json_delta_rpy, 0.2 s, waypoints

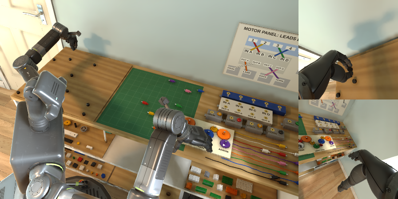R 563 -215 325, 0 0 -100, 100 0 0, 96, tips 15 -12 123, 21 106 124, 4 106 125, -13 107 122, -28 104 102. L 181 839 100, 0 1 -100, -35 -94 -1, 11, tips 15 -34 124, 24 -60 125, 6 -60 125, -11 -43 56, -22 -42 51. Base. Camera 268 -631 1058, 21 66 -72, 96 -27 4

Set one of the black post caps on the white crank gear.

{"right": {"position": {"x": 0.8, "y": -0.6, "z": -0.4}, "rotation": {"roll": 0.1, "pitch": 0.0, "yaw": 0.0}}, "left": {"position": {"x": 74.6, "y": -81.6, "z": -1.2}, "rotation": {"roll": -0.5, "pitch": -0.1, "yaw": -6.0}, "grip": 0.00, "thumb": {"thumb_x": 0.5, "thumb_y": -5.6, "thumb_z": -1.7}, "index": {"index_x": -0.8, "index_y": 1.2, "index_z": -0.3}, "middle": {"middle_x": -0.2, "middle_y": 3.6, "middle_z": -1.3}, "ring": {"ring_x": 0.2, "ring_y": 0.2, "ring_z": 0.3}, "little": {"little_x": 0.6, "little_y": 0.4, "little_z": 0.2}}, "base": {"forward": -0.4, "left": 0.9, "turn_left": 0.0}}
